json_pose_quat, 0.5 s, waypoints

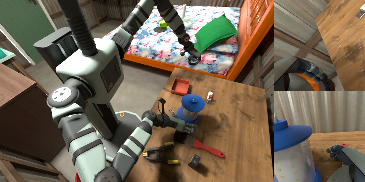R 488 1 821, 30 76 -58, 93 -37 0, 81, tips 13 -31 89, 18 110 90, 3 110 90, -10 111 88. L 491 452 837, -2 6 -100, -99 -13 1, 24, tips 13 -20 105, 20 -55 106, 5 -58 105, -8 -36 47. Base. Camera 433 -351 1398, -31 59 -75, 93 36 -10
{"right": {"position": [0.488, 0.001, 0.821], "rotation": [0.259, -0.735, -0.498, -0.381], "gripper": 0.081, "thumb": [0.013, -0.031, 0.089], "index": [0.018, 0.110, 0.090], "middle": [0.003, 0.110, 0.090], "ring": [-0.010, 0.111, 0.088]}, "left": {"position": [0.491, 0.452, 0.837], "rotation": [0.017, -0.753, 0.658, 0.030], "gripper": 0.024, "thumb": [0.013, -0.020, 0.105], "index": [0.020, -0.055, 0.106], "middle": [0.005, -0.058, 0.105], "ring": [-0.008, -0.036, 0.047]}, "base": [0.000, 0.000, 0.000]}

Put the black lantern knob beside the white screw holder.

{"right": {"rotation": [0.264, -0.731, -0.499, -0.384], "thumb": [0.013, -0.032, 0.089], "ring": [-0.010, 0.111, 0.089]}, "left": {"position": [0.550, 0.387, 0.828], "rotation": [0.150, -0.382, 0.909, 0.066], "gripper": 0.010, "thumb": [0.014, -0.042, 0.098], "index": [0.019, -0.045, 0.103], "middle": [0.005, -0.048, 0.102], "ring": [-0.008, -0.035, 0.047]}}
